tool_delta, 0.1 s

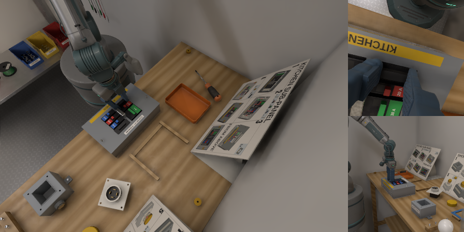R -207 629 399, 9 99 11, 62 -14 77, 34. Base. Camera 713, 0 89 45, 100 1 0

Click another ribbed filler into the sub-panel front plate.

R499501499500500500510 B500500500
